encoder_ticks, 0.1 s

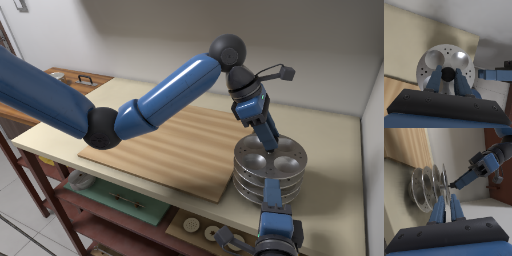R joints 12 7 89 87 -67 7, 604 -119 130, 58 81 1, 0 0 100, 17. L joints -18 39 85 11 -98 160, 671 -24 172, 35 -32 -88, -68 -73 0, 32. Torso joints 699. Base. Camera 330 -400 550, 30 76 -57, 91 -41 -7
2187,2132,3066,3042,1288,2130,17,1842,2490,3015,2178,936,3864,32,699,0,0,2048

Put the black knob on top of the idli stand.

2187,2133,3065,3043,1288,2129,17,1842,2489,3012,2181,939,3858,49,699,0,0,2048
